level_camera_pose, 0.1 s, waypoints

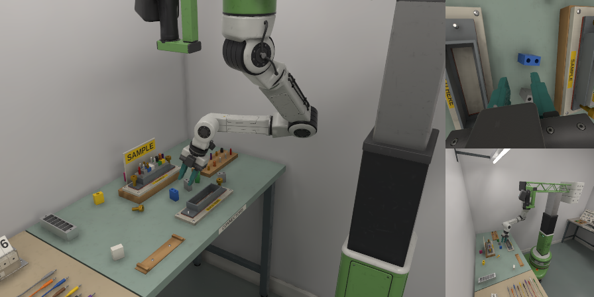R -143 719 1258, -37 93 4, -85 -35 40, 34. Base. Camera 1614, 0 43 90, 100 1 0
R464680565463593504415465540034 B500500500

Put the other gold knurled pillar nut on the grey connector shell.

R459680562455589505412455515034
